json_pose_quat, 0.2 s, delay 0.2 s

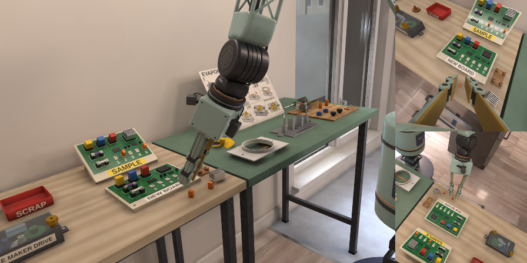R 666 -393 72, 20 -45 -87, -91 -40 0, 26. Base. Camera 1129 230 446, -60 -74 -31, -75 65 -8
{"arm": {"position": [0.666, -0.393, 0.072], "rotation": [0.139, 0.811, -0.528, 0.211], "gripper": 0.026}, "base": [0.000, 0.000, 0.000]}

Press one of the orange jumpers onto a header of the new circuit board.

{"arm": {"position": [0.667, -0.392, 0.043], "rotation": [0.135, 0.823, -0.509, 0.213]}}
